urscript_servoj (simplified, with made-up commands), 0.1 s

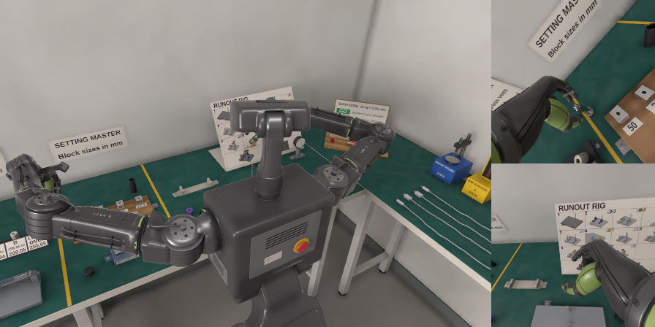R joints 104 75 -93 119 78 -48 80, 501 -227 202, 17 62 -76, 96 -27 0, 33, tips 15 14 124, 15 80 126, 6 43 74, -10 40 66, -21 39 59. L joints 105 58 -116 53 121 -50 -29, 609 490 96, 0 0 -100, -97 26 0, 35, tips 15 -22 124, 24 -72 125, 6 -72 125, -10 -40 66, -22 -39 59. Torso joints 370. Base. Camera -508 375 882, 71 -41 -57, -49 -87 2
right: servoj([1.8085, 1.3052, -1.6169, 2.0699, 1.3565, -0.8453, 1.4016])
right: rq_move(169)
right: set_thumb([0.015, 0.014, 0.124])
right: set_index([0.015, 0.080, 0.126])
right: set_middle([0.006, 0.043, 0.074])
right: set_ring([-0.010, 0.040, 0.066])
right: set_little([-0.021, 0.039, 0.059])
left: servoj([1.8278, 1.0039, -2.0182, 0.9279, 2.1106, -0.8798, -0.4983])
left: rq_move(161)
left: set_thumb([0.015, -0.022, 0.124])
left: set_index([0.024, -0.072, 0.125])
left: set_middle([0.006, -0.072, 0.125])
left: set_ring([-0.010, -0.040, 0.066])
left: set_little([-0.022, -0.039, 0.059])
set_torso([0.370])
set_base([0.000, 0.000, 0.0000])

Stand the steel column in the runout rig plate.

right: servoj([1.8085, 1.3046, -1.6170, 2.0689, 1.3572, -0.8450, 1.4009])
right: rq_move(168)
right: set_index([0.015, 0.080, 0.125])
left: servoj([1.8058, 1.0068, -2.0114, 0.9323, 2.1110, -0.8599, -0.5022])
left: set_little([-0.021, -0.039, 0.059])
set_base([0.000, 0.000, -0.0001])
